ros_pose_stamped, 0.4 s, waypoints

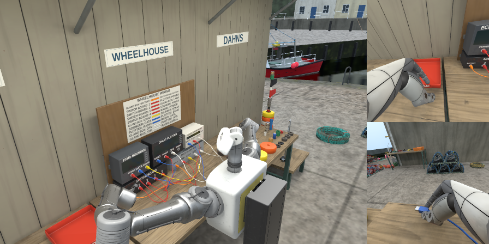R 361 -717 60, -8 -64 -77, -99 13 0, 2, tips 16 37 134, 17 63 135, 7 49 68, -11 46 60. L 499 343 253, 17 -38 -91, -91 -41 0, 16, tips 15 -28 134, 16 -74 135, 7 -47 80, -11 -44 71. Base. Camera -442 903 1168, 61 -69 -38, -76 -65 -3
right_pose: {position: {x: 0.3609, y: -0.7169, z: 0.0595}, orientation: {x: 0.619, y: -0.708, z: 0.225, w: 0.256}}
right_gripper: {position: 0.0023}
right_thumb: {thumb_x: 0.0164, thumb_y: 0.0372, thumb_z: 0.1338}
right_index: {index_x: 0.0174, index_y: 0.0629, index_z: 0.1352}
right_middle: {middle_x: 0.0069, middle_y: 0.0486, middle_z: 0.0678}
right_ring: {ring_x: -0.0110, ring_y: 0.0461, ring_z: 0.0603}
left_pose: {position: {x: 0.4988, y: 0.3425, z: 0.2528}, orientation: {x: 0.820, y: -0.530, z: 0.180, w: 0.118}}
left_gripper: {position: 0.0161}
left_thumb: {thumb_x: 0.0149, thumb_y: -0.0283, thumb_z: 0.1344}
left_index: {index_x: 0.0165, index_y: -0.0739, index_z: 0.1350}
left_middle: {middle_x: 0.0071, middle_y: -0.0473, middle_z: 0.0800}
left_ring: {ring_x: -0.0108, ring_y: -0.0437, ring_z: 0.0709}
base: {forward: 0.0000, left: 0.0000, turn_left: 0.000}

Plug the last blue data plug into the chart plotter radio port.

right_pose: {position: {x: 0.4182, y: -0.6718, z: 0.1106}, orientation: {x: 0.707, y: -0.619, z: 0.256, w: 0.227}}
right_gripper: {position: 0.0000}
right_thumb: {thumb_x: 0.0184, thumb_y: 0.0571, thumb_z: 0.1268}
right_index: {index_x: 0.0206, index_y: 0.0427, index_z: 0.1271}
right_middle: {middle_x: 0.0069, middle_y: 0.0486, middle_z: 0.0677}
left_pose: {position: {x: 0.4987, y: 0.3430, z: 0.2528}, orientation: {x: 0.820, y: -0.530, z: 0.180, w: 0.118}}
left_gripper: {position: 0.0159}
left_thumb: {thumb_x: 0.0151, thumb_y: -0.0283, thumb_z: 0.1344}
left_index: {index_x: 0.0164, index_y: -0.0736, index_z: 0.1350}
left_middle: {middle_x: 0.0070, middle_y: -0.0475, middle_z: 0.0801}
left_ring: {ring_x: -0.0108, ring_y: -0.0435, ring_z: 0.0704}
